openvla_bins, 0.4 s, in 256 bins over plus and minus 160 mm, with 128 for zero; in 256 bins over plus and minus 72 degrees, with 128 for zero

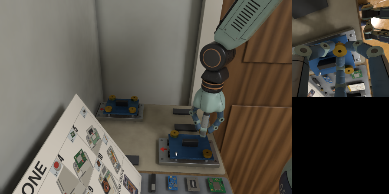R 185 105 727, -2 87 50, 64 39 -66, 22, tips 0 -20 146, 16 9 146, -16 10 147. Base. Camera 519, 2 -86 -50

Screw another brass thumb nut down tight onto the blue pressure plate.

128 129 129 128 127 128 13 128 126 129 131 130 130 125 129 129 128 128 128
